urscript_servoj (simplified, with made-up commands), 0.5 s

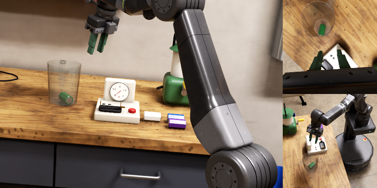R joints 52 44 37 2 83 -14, 442 -575 215, 19 -19 -96, -61 -79 4, 37. Torso joints 402. Camera 336 826 490, -4 -96 -29, -99 2 10
servoj([0.8992, 0.7651, 0.6507, 0.0309, 1.4500, -0.2452])
rq_move(170)
set_torso([0.402])

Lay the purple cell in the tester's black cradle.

servoj([1.0129, 0.5870, 1.0247, 0.0586, 1.3695, -0.6186])
